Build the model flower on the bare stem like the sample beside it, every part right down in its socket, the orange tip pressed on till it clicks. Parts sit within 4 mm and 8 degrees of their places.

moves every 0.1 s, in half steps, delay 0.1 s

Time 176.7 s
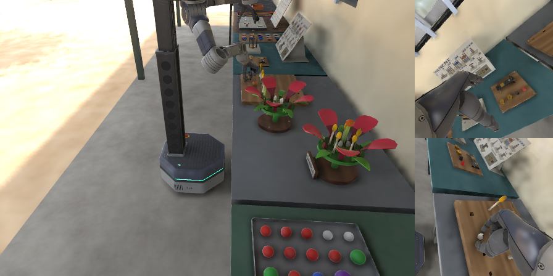C535 R562661629499600500577500564015t516526625i516567625m506544574r490540566l479539559e508601541 L570603740499600500400499509096t515512623i521394624m504394625r487393622l472396602e561553674

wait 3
Rt500506500i500495500
R499500501
Ri500495500
Rt499505500i500495500
Rt499505500i500495500
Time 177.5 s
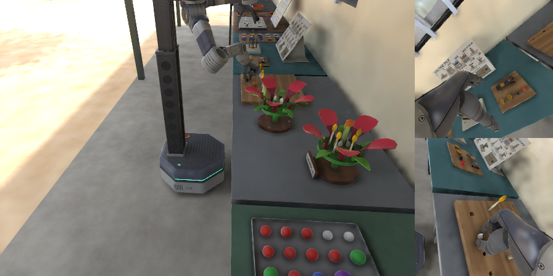C535 R562661629499600500577500564007t516532625i516563626m506544574r490540566l479539559e508601541 L570603740499600500400499509096t515512623i521394624m504394625r487393622l472396602e561553674

Rt499505500i500494500
Rt500502499i500497499
Rt501507497i501493497m500500498r500500499l500500499
Rt502511496i502490496m500500497r500500497l500500497
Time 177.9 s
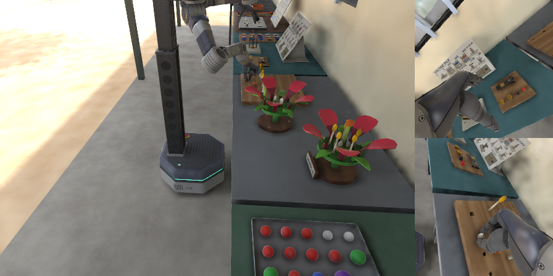C535 R562661629499600500577500564003t515534625i515559626m506544575r490540566l479539559e508601541 L570603740499600500400500509096t515512623i521394624m504394625r487393622l472396602e561553674

R499498501t502512496i502489496m500500497
R499490501m500500497r500500497l501500497
R497478500m500500497r500500497
R497452500m500500497r500500497l501501498
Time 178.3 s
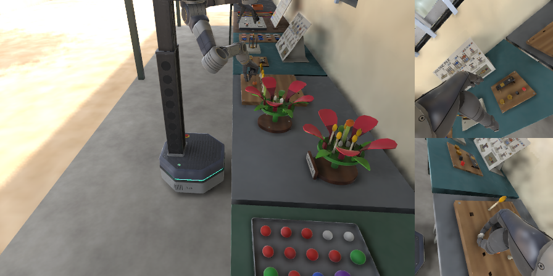C535 R562660629499600500577500564002t515535624i516559625m506544571r490540562l479539556e509600541 L570603740499600500400499509096t515512623i521394624m504394625r487393622l472396602e561553674

R500428494500502500500t501511497m500500497r500500497l500500498
R502414474500510500500e505454477
R507410452500520500500m500500497r500501497l500500498e488448469
R513410422500532500500e461450466
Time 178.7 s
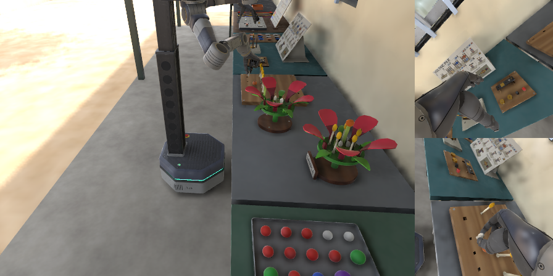C535 R563647626500600500579500562002t515535624i516559625m507544568r490540559l479539554e510594538 L570603740499600500400499509096t515512623i521394624m504394625r487393622l472396602e561553674

R518408399500542500500m500500497l500501498e443446464
R518410386500548500500m500500497r499501499e438446470
R520414385499548501500e442446474
R520428385499548501500e446458482
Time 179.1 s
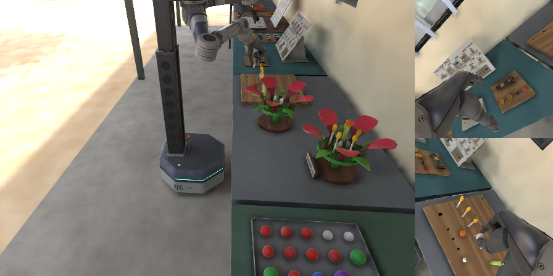C535 R566627606500600501593500536002t515535624i516559625m507544564r490541557l479540552e498583530 L570603740499600500400499509096t515512623i521394624m504394625r487393622l472396602e561553674

R521446386500548500500m500501499r500501499l500501499e450470489
R521472386500548500500e456482495
R521490383499548501500e465492497
R520498382499548501500e473496500
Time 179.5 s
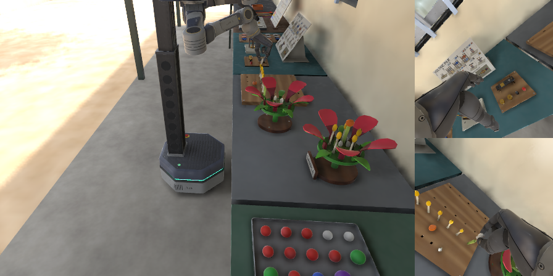C535 R571615580500600501600500500002t515535624i516559625m507545563r490542556l478541551e487576527 L570603740499600500400499509096t515512623i521394624m504394625r487393622l472396602e561553674

R520500385499548499500e483496501
R520498385499548499500e492496500
R520500385497548500500e503498500
R520504385497548500500e511498500
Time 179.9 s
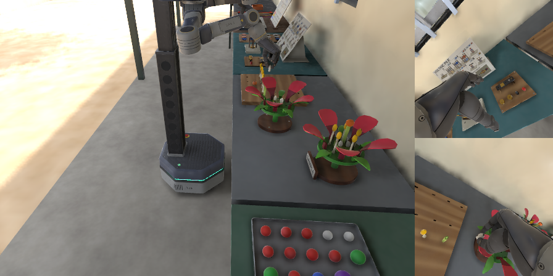C535 R577615551500600501592501460002t515535624i516559625m507545562r490542556l478541551e482575527 L570603740499600500400500509096t515512623i521394624m504394625r487393622l472396602e561553674

R520514387500548500500e517500499
R519534395500546500500e521508501
R516554409499540499500e521522503
R512564437499528499500
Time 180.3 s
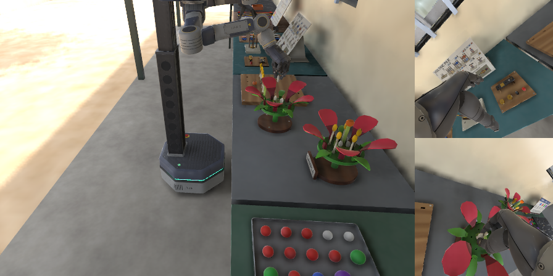C535 R581619529499600502575502434002t515535624i516559625m507545562r490542556l478541551e484576527 L570603740499600500400499509096t515512623i521394624m504394625r487393622l472396602e561553674

R504562466497516500500
R501544487
R500522500
R499506504
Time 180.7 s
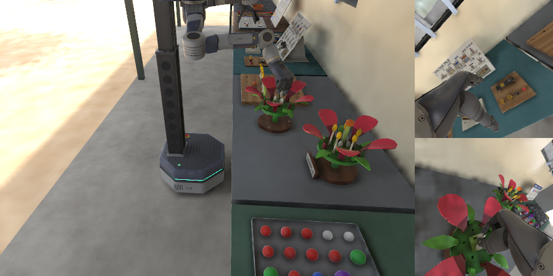C535 R583632519500600501564501423002t515535624i516559625m507545562r490542556l478541551e487582529 L570603740499600500400499509096t515512623i521394624m504394625r487393622l472396602e561553674

hold
hold
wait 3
R499498504
hold
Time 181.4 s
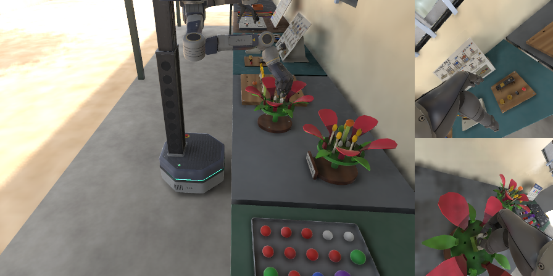C535 R583633519500600501565501424002t515535624i516559625m507545562r490542556l478541551e487583529 L570603740499600500400499509096t515512623i521394624m504394625r487393622l472396602e561553674

hold
R497496503
hold
hold
hold
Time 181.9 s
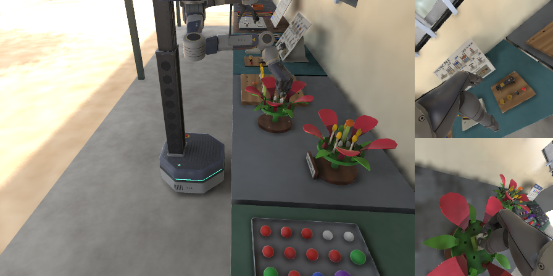C535 R583632519500600501565501424002t515535624i516559625m507545562r490542556l478541551e487583529 L570603740499600500400499509096t515512623i521394624m504394625r487393622l472396602e561553674

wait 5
R499502501
R499506501
R497506500
R497506500
R496506502497502497500
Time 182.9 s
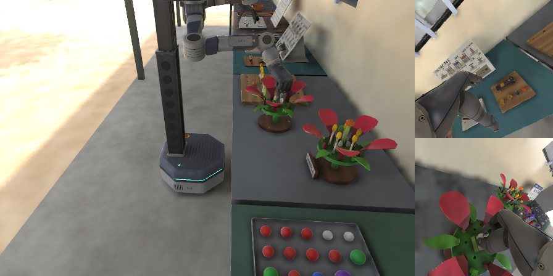C535 R583634519500600501565501424002t515535624i516559625m507545562r490542556l478541551e487583529 L570603740499600500400499509096t515512623i521394624m504394625r487393622l472396602e561553674

R497504503496504496500
R499502504
hold
hold
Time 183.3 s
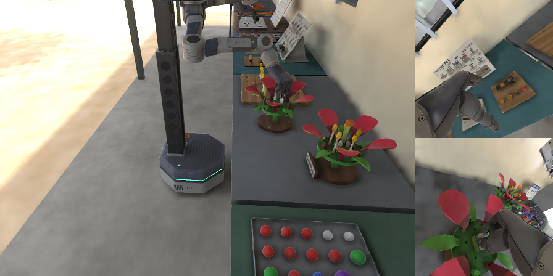C535 R583635519501600499563498423002t515535624i516559625m507545562r490542556l478541551e486585529 L570603740499600500400499509096t515512623i521394624m504394625r487393622l472396602e561553674

hold
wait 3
R497502503e501496499
R499506501e504494498
R497508500501500501500e503500500
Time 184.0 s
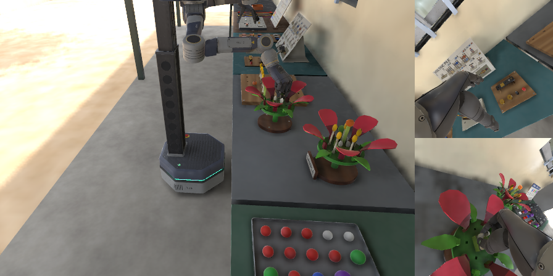C535 R583636519501600499563498423002t515535624i516559625m507545562r490542556l478541551e486584529 L570603740499600500400499509096t515512623i521394624m504394625r487393622l472396602e561553674

R497506500
hold
hold
hold
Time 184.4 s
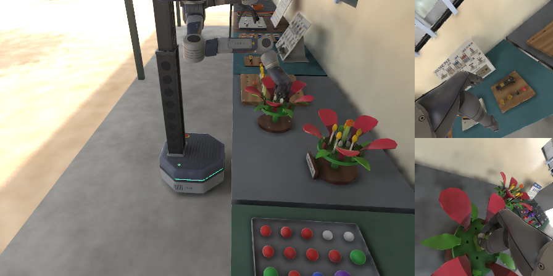C535 R583637519501600500563499423002t515535624i516559625m507545562r490542556l478541551e487584529 L570603740499600500400500509096t515512623i521394624m504394625r487393622l472396602e561553674

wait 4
Rt501506498i501495498
R497500503t500501500i500499500
Rt500498500i500501500
R499498501t500497500i500502500
R499490501t500496500i500503500
R497476503t500493500i499507500m500500502r500499502l500499501
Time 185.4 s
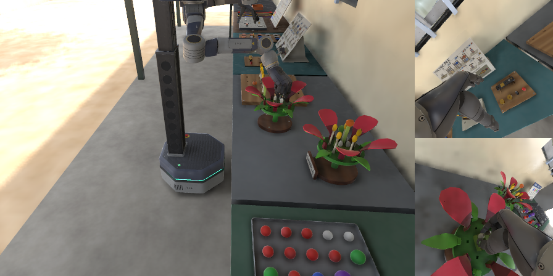C535 R583637519501600500563499423006t515533624i516560625m507545562r490542556l478541551e487584529 L570603740499600500400499509096t515512623i521394624m504394625r487393622l472396602e561553674

R496450504t500495500m500497504r500497503l501498505
R493426513m500500505r500499506e503464491
R487416537m500500505r500499504e503458491
R481420564m500500504r500500503l500500502e504462493
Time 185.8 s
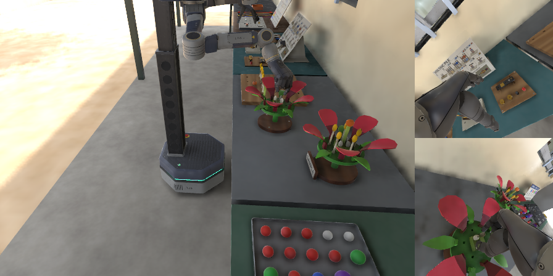C535 R583627520501600500563499423014t515527624i515567625m507544566r490540560l479539555e486580528 L570603740499600500400499509096t515512623i521394624m504394625r487393622l472396602e561553674

R474444590m500500503r500500502l500500502e507474496
R467468609501498501500r500500502e513486498
R465490617m499500502r500500502l500500502e520498499
R463508619m499500502r500500502e537508504
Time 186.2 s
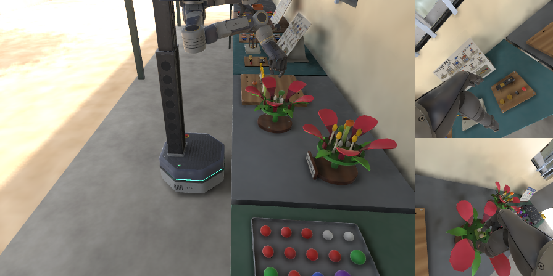C535 R577615538501600500564499423015t515527624i515568625m507544570r490540563l478539557e487574527 L570603740499600500400500509096t515512623i521394624m504394625r487393622l472396602e561553674

R463534619m500500502r500500502l500500502e546520507
R463556619m500500502e559530513
R463574619m500500502l501500501e567546522
R465586617e576558533
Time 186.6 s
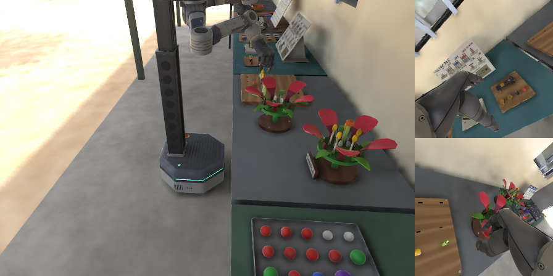C535 R569621563501600500564499423014t515527624i515568625m506544573r490540566l478539559e496578529 L570603740499600500400499509096t515512623i521394624m504394625r487393622l472396602e561553674

R465590617m500500501e582566544
R466590610e578570554
R472588589e557564553
R478588564e533554544
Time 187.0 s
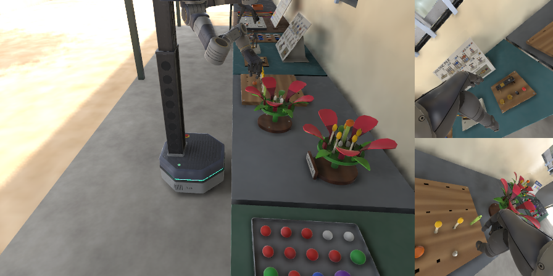C535 R562641588501600500564499423014t515527624i515568625m506544574r490540566l479539560e513592538 L570603740499600500400499509096t515512623i521394624m504394625r487393622l472396602e561553674

R487580534e512538528
R493566513e501524514
R497542503
R499520501
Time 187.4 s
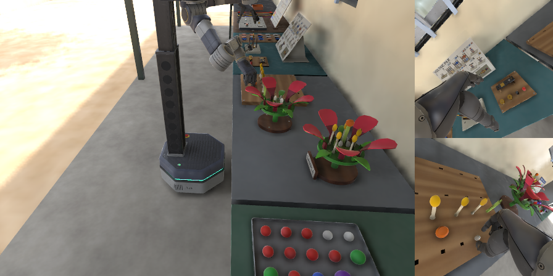C535 R559658597501600500564499423014t515526624i515568625m506544574r490540566l479539560e517601545 L570603740499600500400499509096t515512623i521394624m504394625r487393622l472396602e561553674

R499506499
hold
hold
hold
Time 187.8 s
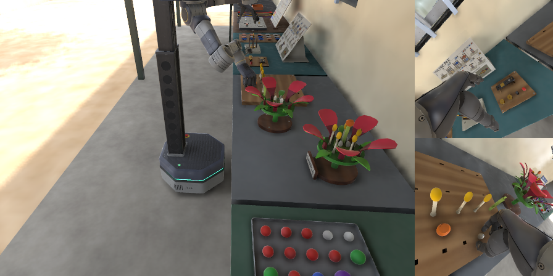C535 R559661597500600500564500423014t515526624i515568625m506544574r490540566l479539560e517601545 L570603740499600500400499509096t515512623i521394624m504394625r487393622l472396602e561553674

hold
R500500500
R499500499
hold
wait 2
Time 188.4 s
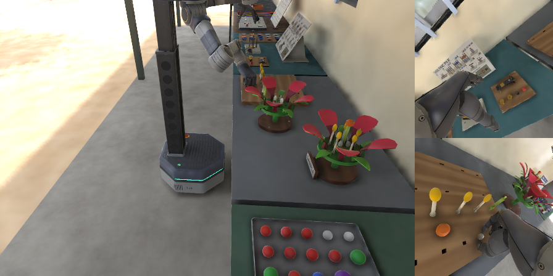C535 R559661597500600500564500423014t515526624i515568625m506544574r490540566l479539560e516601545 L570603740499600500400499509096t515512623i521394624m504394625r487393622l472396602e561553674

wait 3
R499500501t500505500i500495500
hold
R499500501t500505500i500495500
Rt500504500i501495500
Rt500504500i501495500
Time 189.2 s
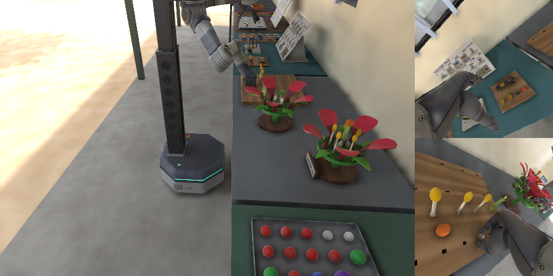C535 R559661597500600500564500423007t515532624i515562626m506544574r490540566l479539560e517601545 L570603740499600500400499509096t515512623i521394624m504394625r487393622l472396602e561553674

Rt500504500i501495500
Rt500501500i500499500
Rt500505498i500495498m500500499l500500499
Rt501509497i501491497m500500497r500500497l500500497
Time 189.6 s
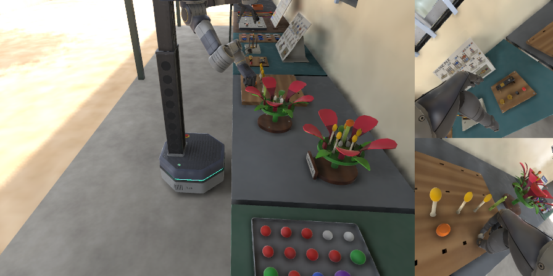C535 R559661597500600500564500423004t515533625i516560626m506544574r490540566l479539560e517601545 L570603740499600500400499509096t515512623i521394624m504394625r487393622l472396602e561553674

Rt501512496i502489496
R497490500m500500497r500500497l501500497
R499478499i502489496m500500497r500500497l501501498
R499452499m500500497l501501498
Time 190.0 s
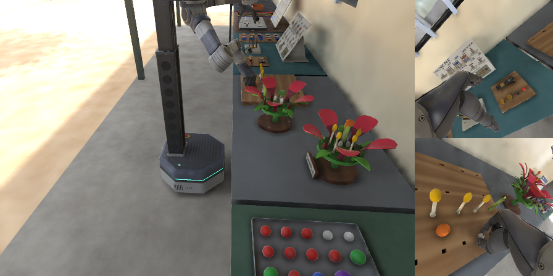C535 R559659597500600500564500423002t515535624i517558625m506544570r490540562l479540556e516601544 L570603740499600500400499509096t515512623i521394624m504394625r487393622l472396602e561553674

R500428494m500500497r500500497l500500498e508476488
R503414476e498462476
R510410452m500500497r500501497l500500498e477450463
R516410422e447440448
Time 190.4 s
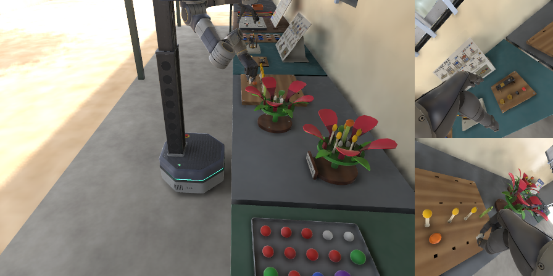C535 R561642591501600500564500423002t515535624i517558625m506544567r490540559l479540553e515593539 L570603740499600500400499509096t515512623i521394624m504394625r487393622l472396602e561553674

R518410399m500500497l500501498e423434445
R520408387e412434451
R520410385m500501498r499501499l500501499e411440464
R520426385e416454476
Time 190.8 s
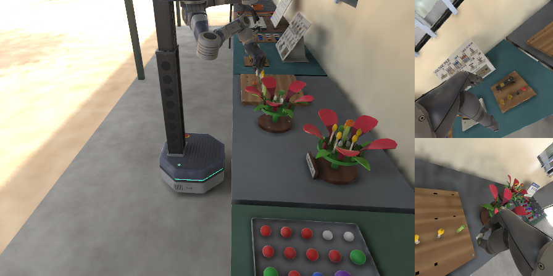C535 R565625571500600500564500423002t515535624i517558625m507544564r490541557l479541552e502582531 L570603740499600500400499509096t515512623i521394624m504394625r487393622l472396602e561553674

R523446385e430468487
R524472386r500501499l500501499e443482494
R523490385e455494499
R521504383e468504503
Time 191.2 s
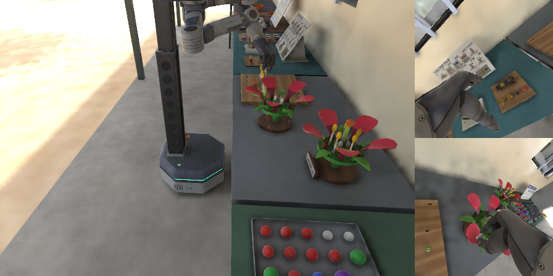C535 R571615542500600501564500423002t515535624i517558625m507545563r490542556l478542551e483575527 L570603740499600500400499509096t515512623i521394624m504394625r487393622l472396602e561553674

R520514387e476510502
R520536396e489518503
R518556407500500500500e496526504
R510566436e500530506
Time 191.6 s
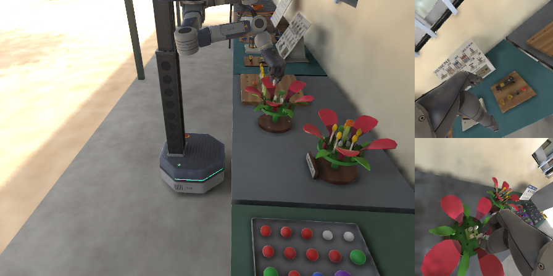C535 R575620521500600501564501423002t515535624i517558625m507545563r490542556l478542551e480576528 L570603740499600500400499509096t515512623i521394624m504394625r487393622l472396602e561553674

R504566466e502532507
R502546489
R501524501
hold
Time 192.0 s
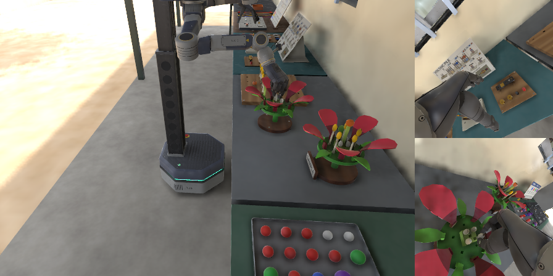C535 R577632513500600501564501423002t515535624i517558625m507545563r490542556l478542551e480582529 L570603740499600500400500509096t515512623i521394624m504394625r487393622l472396602e561553674

Rt502511497r500501500
R497500503
R497500503
hold
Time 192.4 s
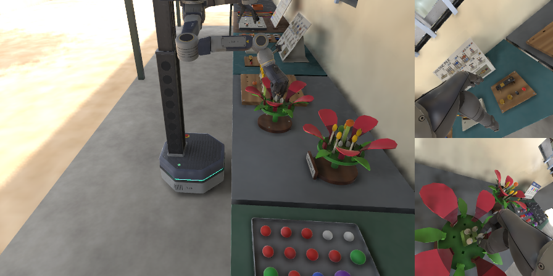C535 R577633513500600501564501423002t516535624i517558625m507545563r490543556l478542551e480583529 L570603740499600500400499509096t515512623i521394624m504394625r487393622l472396602e561553674

hold
hold
R499496504
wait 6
R497502503
